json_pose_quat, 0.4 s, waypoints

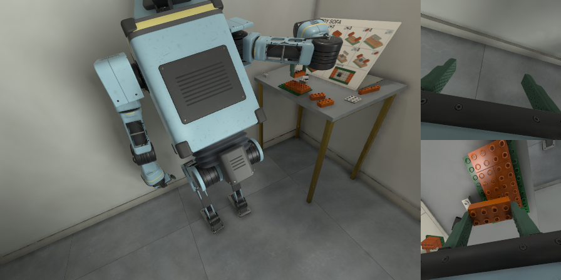R 66 -605 801, 0 -1 -100, 17 98 -1, 62. L 291 286 236, 49 -22 -84, -8 -97 21, 110. Base. Camera -682 204 1251, 74 -23 -63, -43 -89 -18
{"right": {"position": [0.066, -0.605, 0.801], "rotation": [0.002, -0.087, -0.996, 0.004], "gripper": 0.062}, "left": {"position": [0.291, 0.286, 0.236], "rotation": [0.114, 0.959, -0.010, 0.258], "gripper": 0.110}, "base": [0.000, 0.000, 0.000]}

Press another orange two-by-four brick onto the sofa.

{"right": {"position": [0.117, -0.581, 0.783], "rotation": [-0.001, -0.020, -1.000, 0.002], "gripper": 0.053}, "left": {"position": [0.291, 0.287, 0.236]}, "base": [-0.001, 0.000, 0.000]}
